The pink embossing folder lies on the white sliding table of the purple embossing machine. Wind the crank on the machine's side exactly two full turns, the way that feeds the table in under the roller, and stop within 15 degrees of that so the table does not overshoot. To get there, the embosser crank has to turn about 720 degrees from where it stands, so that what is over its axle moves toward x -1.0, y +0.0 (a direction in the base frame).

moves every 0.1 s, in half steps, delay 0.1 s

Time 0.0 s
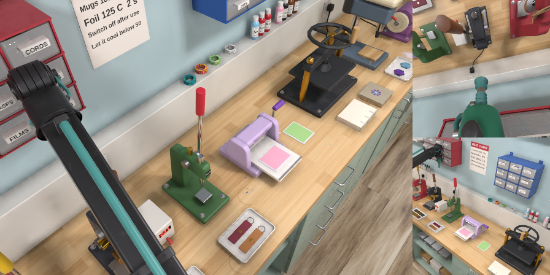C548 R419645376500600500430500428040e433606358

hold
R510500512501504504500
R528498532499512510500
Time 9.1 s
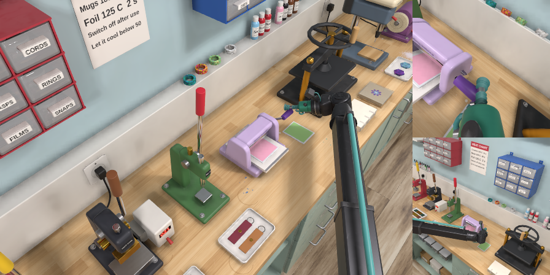C548 R569718483411535528506446584040e607700445

R526542478494490483500
R521546481495494482500
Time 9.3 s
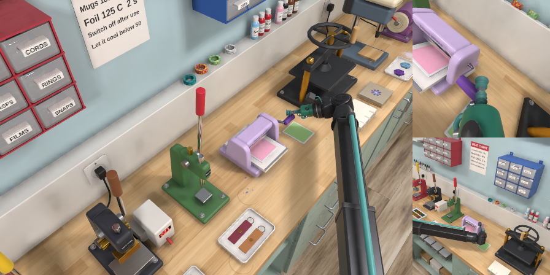C548 R572723480412541523498447585040e609701444

R514550488496496483500
R508556497496500483500
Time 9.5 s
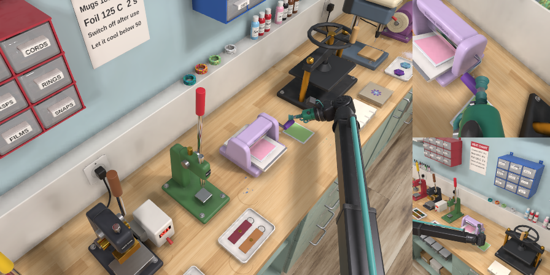C548 R573726478413545522495449586040e610703444

R499556506495504484500
R489554512496508486500
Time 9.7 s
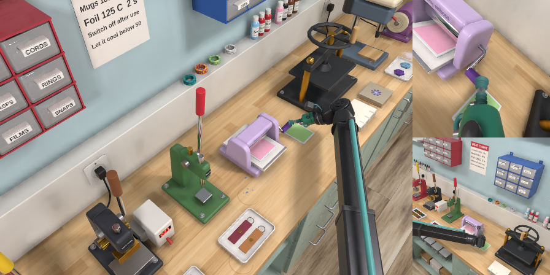C548 R575734478417552521491451587040e610706443

R482550519497512488500
R475544524497514492500
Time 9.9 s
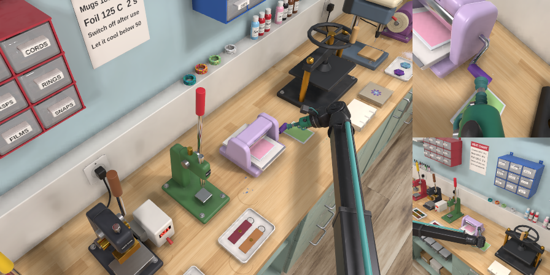C548 R574738479419555522491452587040e607709444

R471536529499516496500
R469526532499520498500
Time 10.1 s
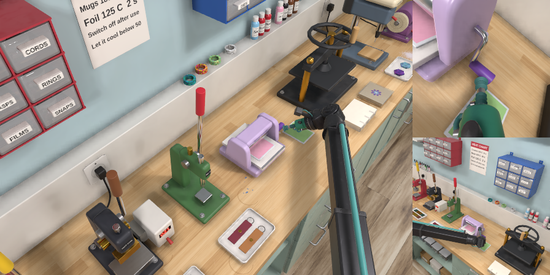C548 R570744482423558526495453588040e604713445

R465518535500522500500
R460508538502522503500
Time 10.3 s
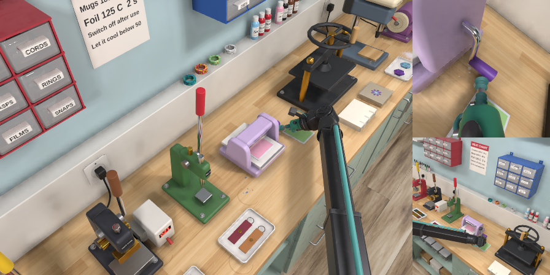C548 R567746486425558532502454589040e600715445

R457498540504522507500
R460484538507522510500
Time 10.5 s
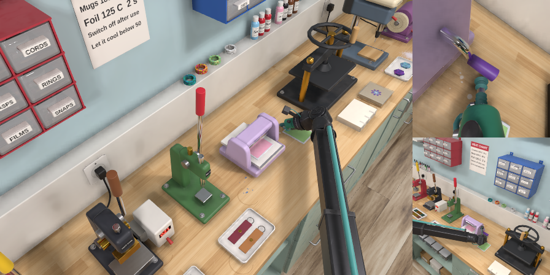C548 R563747490427557539510453588040e595716446

R464472536508520512500
R470460531509516513500
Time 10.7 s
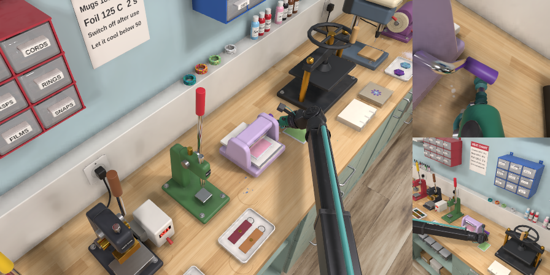C548 R559745494429553546518451585040e591717447

R480454528509512513500
R493450519509508513500
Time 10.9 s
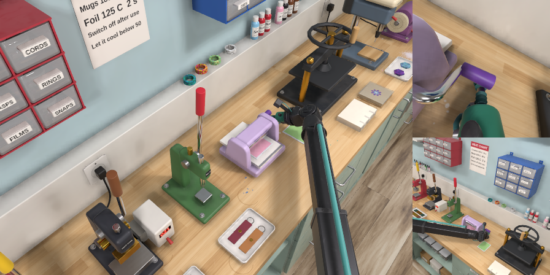C548 R556740497429548551525450583040e587715448

R502450513512504514500
R508450509512502514500
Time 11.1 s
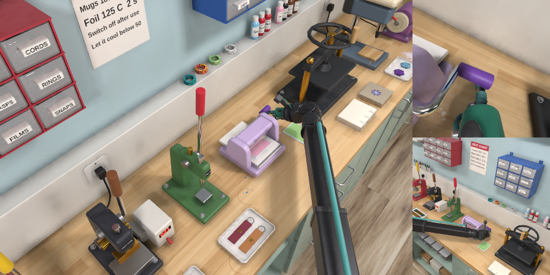C548 R555735499428543554530448580040e586713448

R513450506510500512500
R517450501508498512500
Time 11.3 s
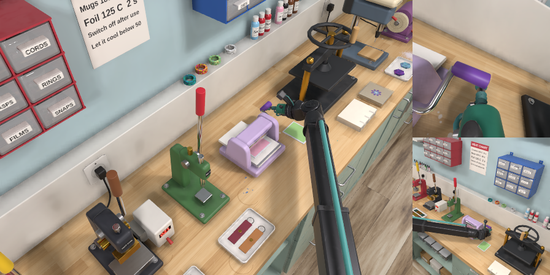C548 R556730500426537556533447578040e588711448

R520450494508494512500
R519454485505490508500
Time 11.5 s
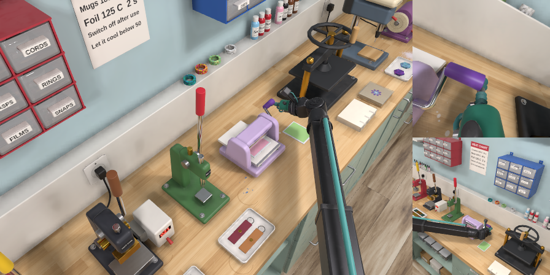C548 R558725500424532557534446577040e591708448

R519460478503486505500
R520466475502484503500
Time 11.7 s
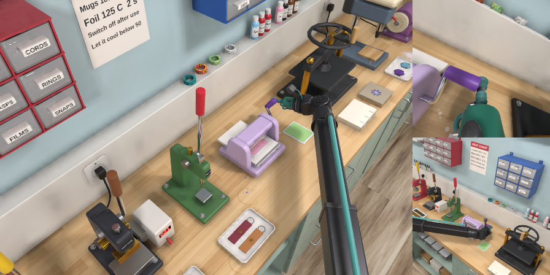C548 R560721499422529555533445577040e594705448

R520472472501484502500
R514480477500486500500
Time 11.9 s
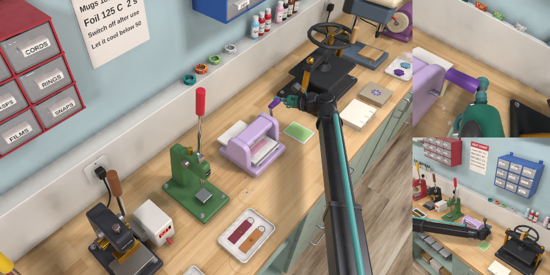C548 R562717496417528549528445579040e597703447

hold
hold
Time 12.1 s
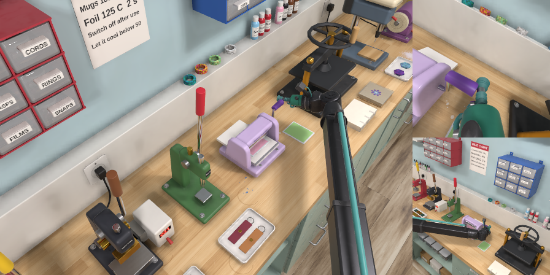C548 R564715494415528545525445580040e600701447

hold
R497498499
R496492501
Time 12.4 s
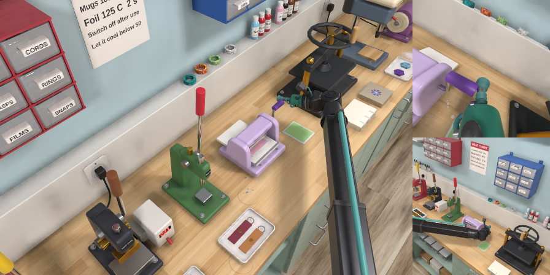C548 R564715494415528545525445580040e600700447

R497482502
R503464498
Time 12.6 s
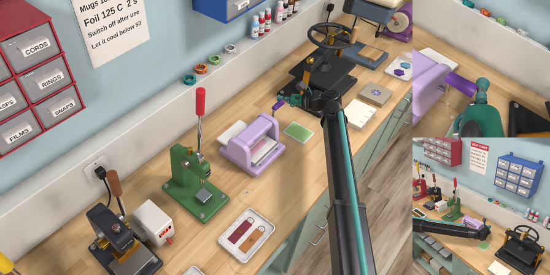C548 R564715494415528545525445580040e600700447

R516450495
R530432488
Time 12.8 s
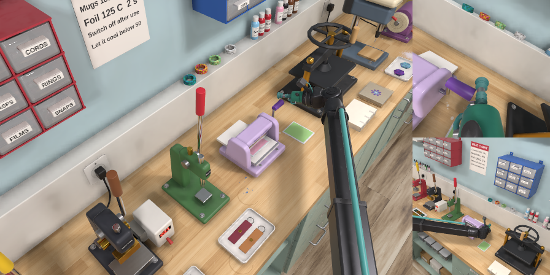C548 R564710493415528545525445580040e600697447

R542418480
R555424464
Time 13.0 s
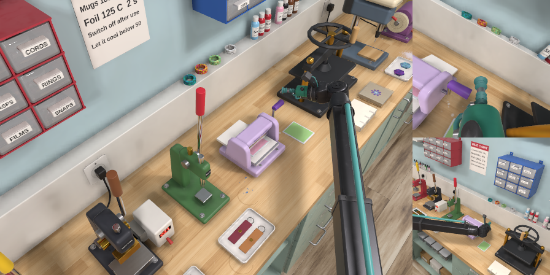C548 R567704493415528545525445580040e603690446

R566432452
R573446443
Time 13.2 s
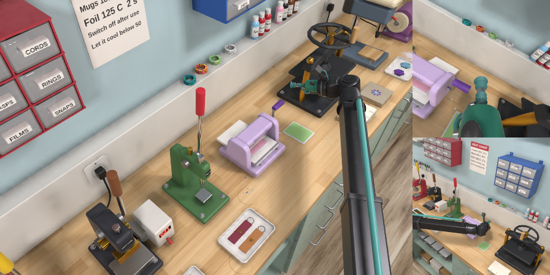C548 R574694488415528545525445580040e608682443

R572454441
R558468450
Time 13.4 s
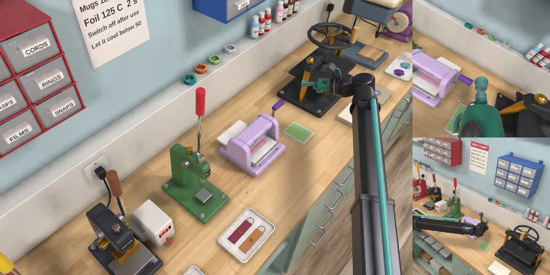C548 R582688481415528545525445580040e615677437

R542482465
R521492484
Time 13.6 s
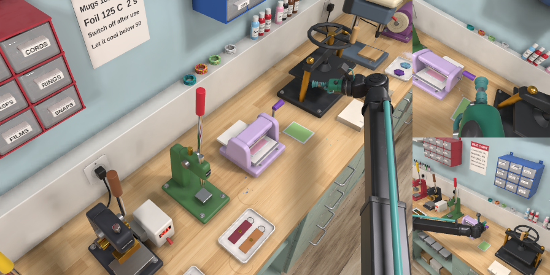C548 R588685477415528545525445580040e621674431

R508498495
hold
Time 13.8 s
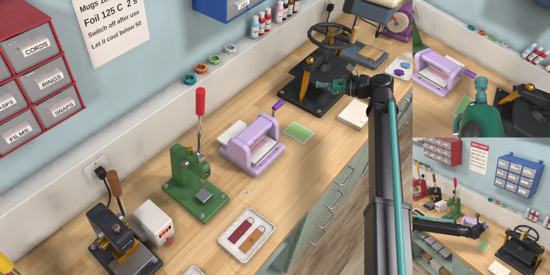C548 R590685475415528545525445580040e623673429

hold
hold
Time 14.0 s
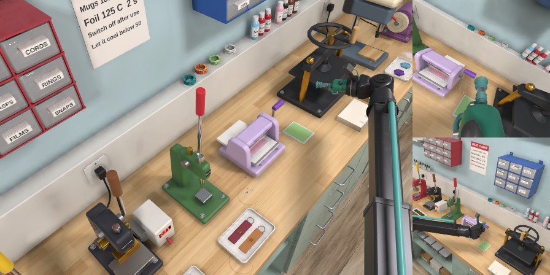C548 R590685475415528545525445580040e624673429

hold
hold
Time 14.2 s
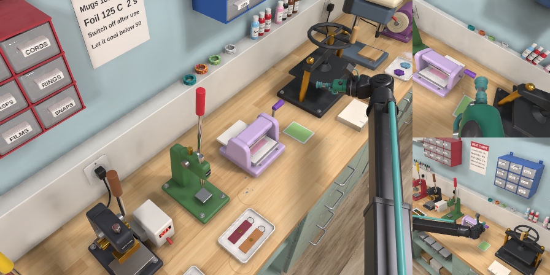C548 R590685475415528545525445580040e624673429

hold
hold
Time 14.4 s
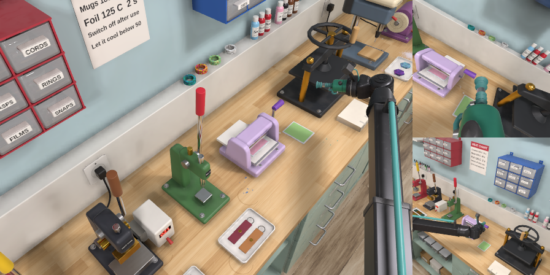C548 R590685475415528545525445580040e624673429

hold
hold
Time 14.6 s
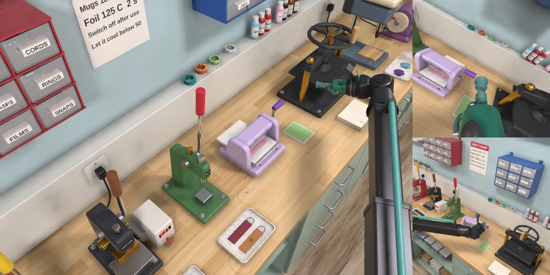C548 R590685475415528545525445580040e624673429

done
